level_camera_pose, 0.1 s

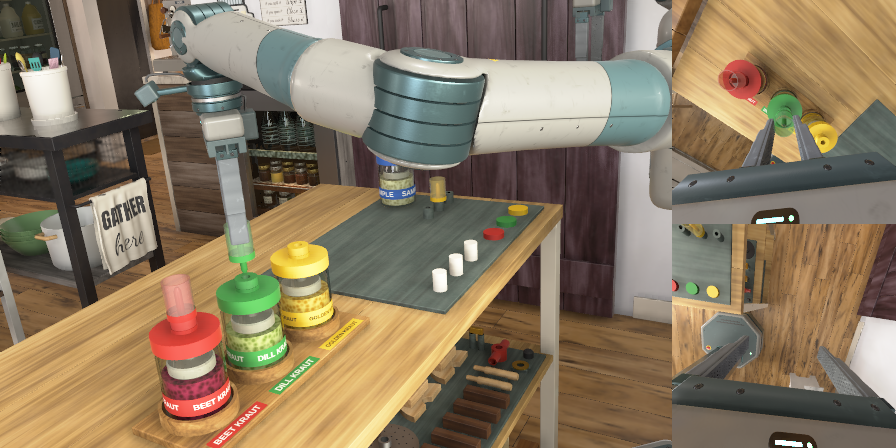R 563 254 1620, 0 100 0, 53 0 85, 128. L -165 309 876, 0 100 0, -23 0 97, 35. Base. Camera 532, -3 34 94, 100 10 0
R641564655500600500553500585128 L459577469500600500477500597035 B500500500

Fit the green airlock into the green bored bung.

L459577469500600500477500597025
